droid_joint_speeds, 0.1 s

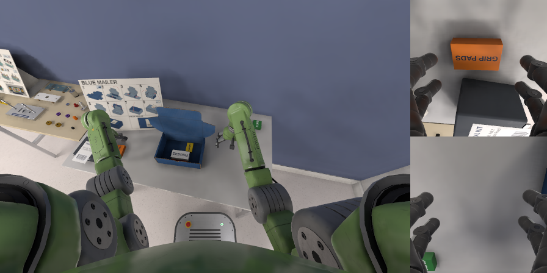R joints -10 -23 78 51 48 -131 -22, 474 -125 106, 1 1 -100, 18 98 1, 105, tips 18 -61 146, 18 60 147, -18 60 147, -18 -60 147. L joints 31 -3 65 31 23 -104 -3, 482 487 55, 2 20 -98, -100 8 0, 97, tips 19 56 147, 18 -57 147, -18 -56 147, -18 56 147. Torso joints 752. Base. Head 0 58. Camera 101 1 784, 53 0 -85, 0 -100 0

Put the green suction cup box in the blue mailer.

[0.46, 0.44, -0.42, -0.05, -0.25, 0.32, -0.64, 0.16, 0.000, 0.000, 0.000, 0.000, 0.000, 0.000, 0.000, 0.000, 0.000, 0.000, 0.000, 0.000, 0.00, -0.01, 0.01, 0.00, 0.00, 0.00, 0.00, 0.23, 0.000, 0.000, 0.000, 0.000, 0.000, 0.000, 0.000, 0.000, 0.000, 0.000, 0.000, 0.000, 0.000, 0.000, 0.000, 0.00, 0.00, 0.00]
